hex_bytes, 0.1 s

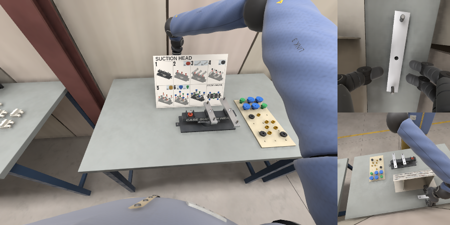R 52 544 801, 1 100 0, -7 1 100, 50, tips 0 -32 161, 15 42 174, -15 38 167. Base. Camera 576, 0 76 65, 100 0 0

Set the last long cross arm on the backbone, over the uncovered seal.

7B880C7FB800800800AC58007F07C68007E67A88008177F9800800800
